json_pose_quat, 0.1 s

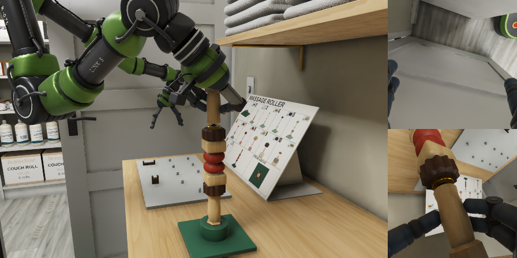R 442 -516 293, 51 48 -71, -45 85 25, 23, tips 0 -20 128, 12 20 130, -12 20 130. L 637 240 108, 0 0 -100, -100 0 0, 126, tips 0 75 145, 12 -74 147, -12 -74 147. Base. Camera 141 -995 378, 45 87 -22, 89 -46 -1
{"right": {"position": [0.442, -0.516, 0.293], "rotation": [0.324, -0.178, 0.907, 0.203], "gripper": 0.023, "thumb": [0.000, -0.020, 0.128], "index": [0.012, 0.020, 0.130], "middle": [-0.012, 0.020, 0.130]}, "left": {"position": [0.637, 0.240, 0.108], "rotation": [0.000, 0.707, -0.708, -0.002], "gripper": 0.126, "thumb": [0.000, 0.075, 0.145], "index": [0.012, -0.074, 0.147], "middle": [-0.012, -0.074, 0.147]}, "base": [0.000, 0.000, 0.000]}

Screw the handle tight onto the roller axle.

{"right": {"position": [0.444, -0.518, 0.294], "rotation": [0.369, 0.101, 0.919, 0.095], "gripper": 0.008, "thumb": [0.000, -0.014, 0.126], "index": [0.012, 0.015, 0.129], "middle": [-0.012, 0.017, 0.129]}, "left": {"position": [0.636, 0.241, 0.108], "rotation": [0.001, 0.707, -0.708, -0.001]}}
